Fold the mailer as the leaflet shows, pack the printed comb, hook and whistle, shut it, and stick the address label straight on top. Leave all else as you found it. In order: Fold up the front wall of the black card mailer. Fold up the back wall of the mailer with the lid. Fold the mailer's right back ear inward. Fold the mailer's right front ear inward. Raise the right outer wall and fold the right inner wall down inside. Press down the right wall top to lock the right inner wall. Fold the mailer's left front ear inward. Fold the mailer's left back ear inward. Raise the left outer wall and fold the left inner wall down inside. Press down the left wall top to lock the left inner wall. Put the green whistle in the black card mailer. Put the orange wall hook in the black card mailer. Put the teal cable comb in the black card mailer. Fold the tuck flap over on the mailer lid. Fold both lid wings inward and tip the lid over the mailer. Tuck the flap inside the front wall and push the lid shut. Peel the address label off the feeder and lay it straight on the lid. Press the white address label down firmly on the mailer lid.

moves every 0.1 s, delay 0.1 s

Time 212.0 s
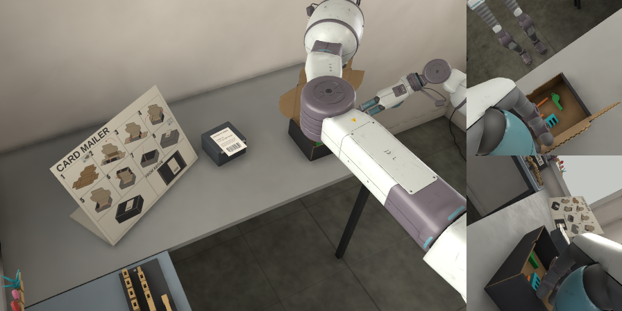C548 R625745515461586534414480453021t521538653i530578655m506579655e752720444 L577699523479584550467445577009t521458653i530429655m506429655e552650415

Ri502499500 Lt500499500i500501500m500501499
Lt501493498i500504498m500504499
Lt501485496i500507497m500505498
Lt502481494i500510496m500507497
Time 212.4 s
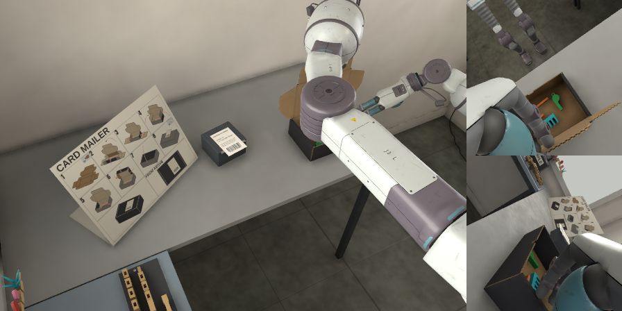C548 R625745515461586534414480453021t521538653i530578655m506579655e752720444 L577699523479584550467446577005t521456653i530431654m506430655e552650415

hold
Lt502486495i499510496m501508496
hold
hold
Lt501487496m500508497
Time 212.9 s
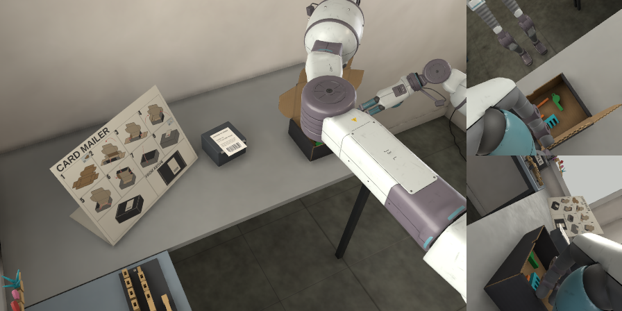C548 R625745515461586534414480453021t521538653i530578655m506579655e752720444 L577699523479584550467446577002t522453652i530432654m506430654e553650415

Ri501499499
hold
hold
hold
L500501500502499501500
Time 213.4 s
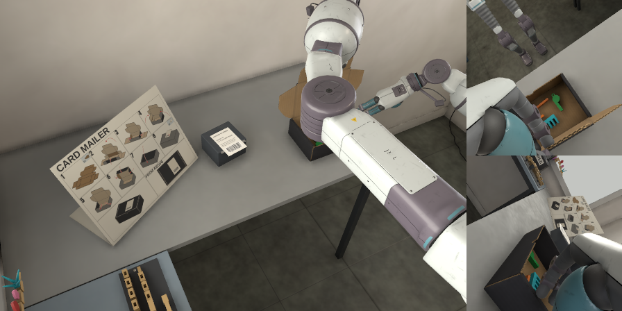C548 R624746515461586534414480453021t521538653i530578654m506579655e752720444 L577699523479584550467446577002t521454652i529432654m506430655e553650415

Ri501499501 L503502493509499504500
L507504485516500508500
L509508479520500509500
L510511478522500510500
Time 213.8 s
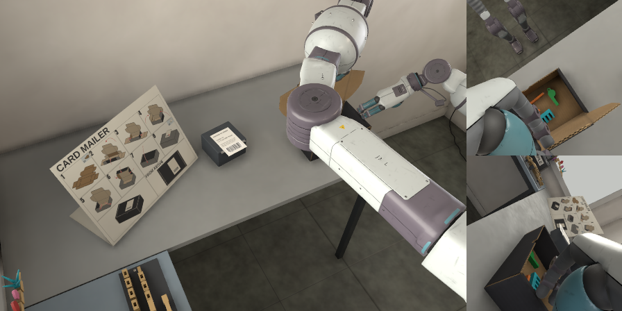C548 R625745515461586534414480453021t521538653i530578655m506579655e752720444 L579700518472571565472429565003t521454652i529432654m505430654e539652406

L510515479523500510500
L509520481523500510500
L508524483523500510500e479513479
L507527486522500510500i500507498
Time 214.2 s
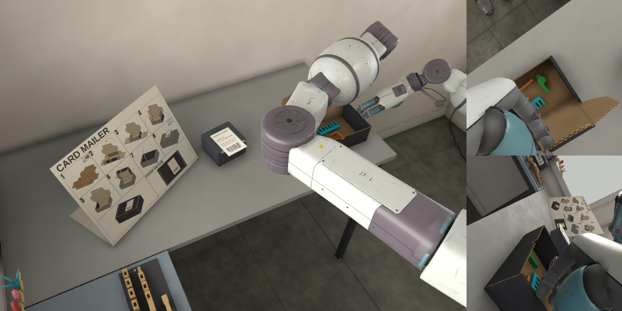C548 R625745515461586534414480453020t521538653i530578655m506579655e752720444 L582705510463540584484409537000t521455653i529435652m506434653e527657396

L506529490522500510500
L504532493521500510500t501484495i500504499m500502499
Ri501500500 L501534498521500510500
L499534503522500510500
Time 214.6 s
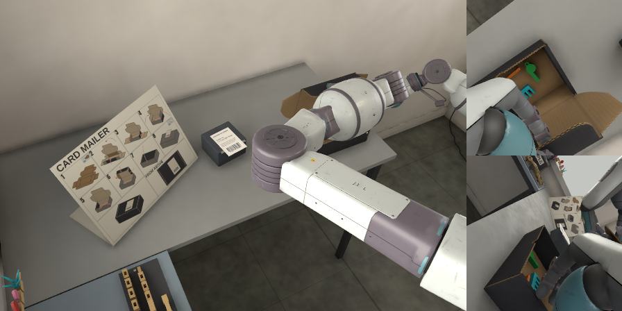C548 R625745515461586534414480453020t521538653i530578655m506579655e752720444 L584714506460506592497400506000t521454652i530435653m506435653e524667391

L499526504517500508500t501486495i500505498
L500514503508500504500
L500503502500500501500t500494498i500503499m500502499
L500498501496500499500t500501500i500501500m500501500
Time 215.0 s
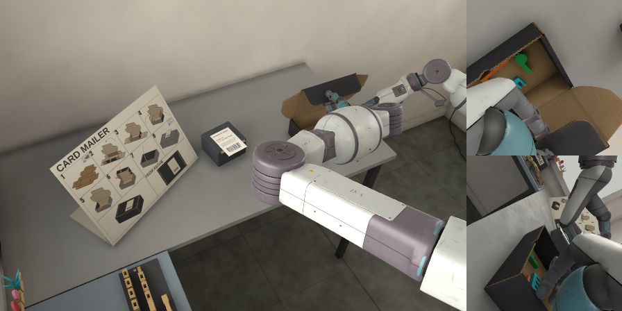C548 R625745515461586534414480453021t521538653i530578654m506579655e752720444 L584719506461489591504401490000t522453652i530434654m505433653e525674391

L500494501494500497500i499500500m500500499
L500492501493499497500
L500492501493499497500i500499500m500499500
L500493501493500497500
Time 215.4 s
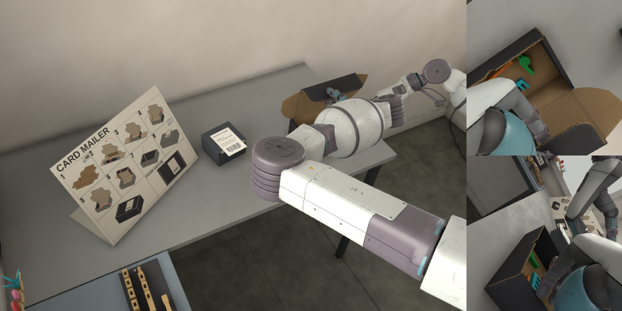C548 R625745515461586534414480453021t521538653i530578654m506579655e752720444 L584716506460499592500400499002t522456653i529434654m505433653e524670391

L499490502492500497500t499502500i500496500m500496501
Ri502500501 L499487502490500496500t499503500i500494500m500494501
R500507500 L499483503487500494500
R500502500 L499479504484500493500t500502500i500496501m500496501
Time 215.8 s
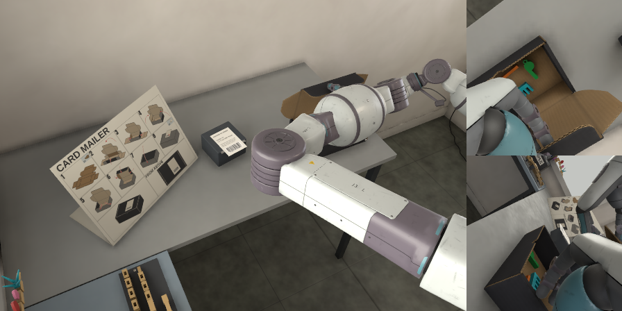C548 R625745515461586534414480453021t521538653i530578655m506579655e752720444 L584711506461515591494401513011t521460653i529429654m505428654e524664392

R500497500i501500500 L501471499484500492500t500503500i500496501m500496500e502472505
R500492500 L505465489485500493500t500506500i500493501m500493500
R501491500 L506470487490500495500t500508500i500491500m500491500
R501495499i499500500 L504486492495500498500t500505500
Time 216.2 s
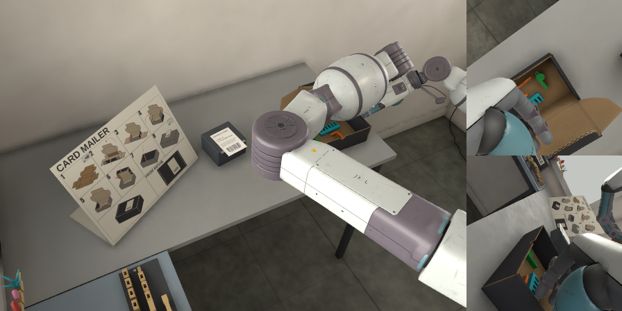C548 R625743515462586534414481452021t521538653i531578655m506579655e752719445 L586699502463536586485407533024t521465653i529421655m505421654e524653393

hold
Li500498500
hold
hold
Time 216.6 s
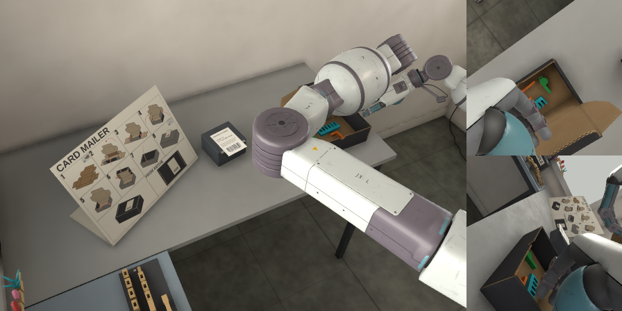C548 R625743515463586534414481452021t521538653i530578655m506579655e752718446 L586699502463537585485407534030t521468653i529417654m505417654e524653393

hold
R500501498 L500501499
hold
hold
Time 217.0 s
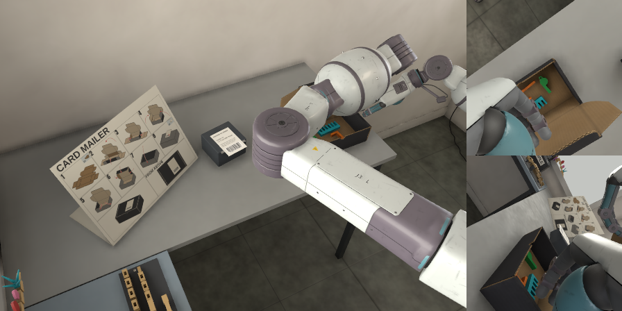C548 R625742515463586534414481452021t521538653i530578655m506579655e753719445 L586699502463537585485407534030t521468653i530417654m505417654e524653393

hold
hold
hold
Le500514500
Re502497502 Le501527500
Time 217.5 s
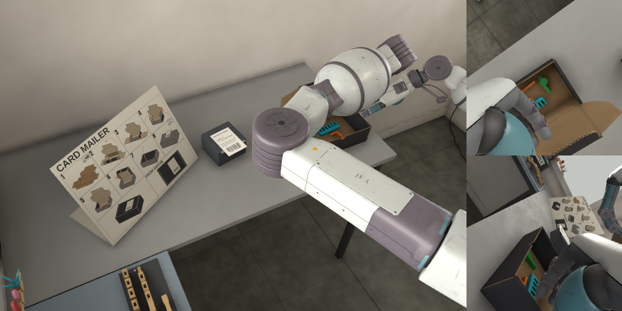C548 R625742515463586534414481452021t521538653i530578655m506579655e753719445 L586698502463537585485407534030t521468653i530417654m505417654e524655393

L500502500e503533500
R500499501 Le504532500
Le505532500
Le507533500
